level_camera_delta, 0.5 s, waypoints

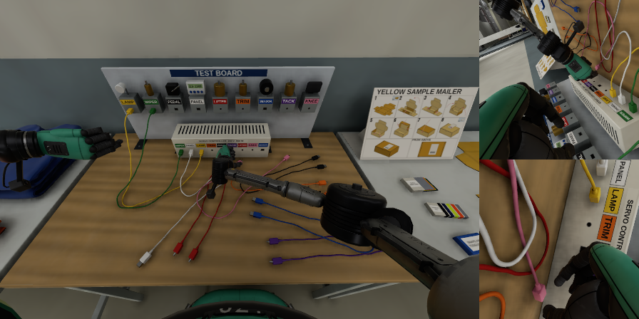R -15 529 490, 61 61 51, -68 8 73, 15, tips 15 25 125, 15 68 126, 6 44 75, -10 40 66, -22 39 59. L -366 321 378, 29 37 88, -94 -6 33, 12, tips 16 -28 124, 15 -66 125, 7 -43 74, -10 -40 66, -22 -39 59. Base. Head 0 43. Camera 565, 0 73 69, 100 0 0

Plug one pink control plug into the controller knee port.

R505523505500500500500t500500500i500500500m499500500r500500500l500500499 L500500500t500500500i500500499m500500500r500500500l500500500 B500500500
